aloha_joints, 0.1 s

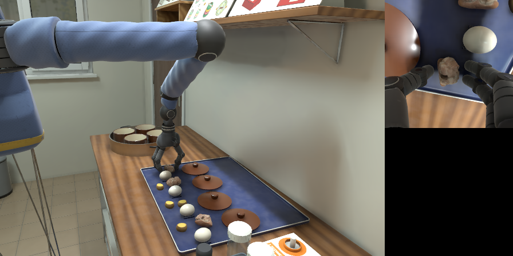R joints 96 38 -124 112 -61 -6 -8, 662 -209 32, 0 0 -100, -98 20 0, 55, tips 0 -40 177, 15 39 178, -15 38 179. Torso joints 793. Base. Camera -81 -1188 599, 64 71 -29, 74 -67 2
[1.675, 0.655, -2.157, 1.949, -1.057, -0.112, -0.132, 0.36, 0.000, -0.040, 0.177, 0.015, 0.039, 0.178, -0.015, 0.038, 0.179, 0.793, 0.000, 0.000, 0.000]

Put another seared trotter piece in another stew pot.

[1.675, 0.655, -2.157, 1.949, -1.057, -0.113, -0.131, 0.33, 0.000, -0.035, 0.177, 0.015, 0.034, 0.178, -0.015, 0.033, 0.179, 0.793, 0.000, 0.000, -0.001]
